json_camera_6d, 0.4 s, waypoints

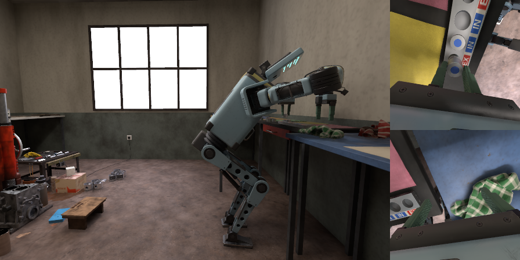R 695 -66 1042, 0 99 11, -9 11 -99, 110. L 702 -125 1503, 0 99 11, -100 0 4, 34. Base. Camera 921, 0 -99 -11
{"right": {"position": [0.695, -0.066, 1.042], "rotation": [0.996, 0.008, -0.089, -0.089, 0.110, -0.990], "gripper": 0.110}, "left": {"position": [0.702, -0.125, 1.503], "rotation": [-0.039, 0.109, -0.993, -0.999, -0.001, 0.039], "gripper": 0.034}, "base": [0.000, 0.000, 0.000]}

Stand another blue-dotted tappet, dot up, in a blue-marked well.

{"right": {"position": [0.695, -0.066, 1.042], "rotation": [0.996, 0.008, -0.088, -0.089, 0.110, -0.990], "gripper": 0.110}, "left": {"position": [0.702, -0.114, 1.430], "rotation": [-0.039, 0.107, -0.994, -0.999, -0.001, 0.039], "gripper": 0.030}, "base": [0.000, 0.000, 0.000]}
